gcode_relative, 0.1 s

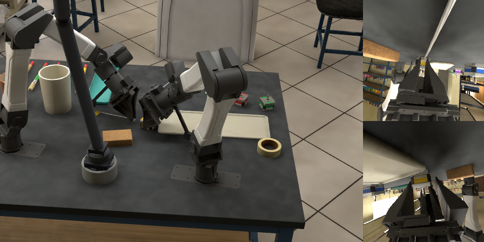R 252 -87 27, 19 75 -63, -97 25 0, 56. L 270 -20 23, -19 -70 -69, 96 -27 1, 13. Camera -1174 -436 1050, 81 14 -57, 19 -98 3

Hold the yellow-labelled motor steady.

T1 G91 G1 X0.0 Y0.0 Z-0.1 A0.3 B0.0 C0.1 S55.7
T2 G91 G1 X0.0 Y-1.8 Z-1.2 A0.3 B0.0 C0.0 S9.8
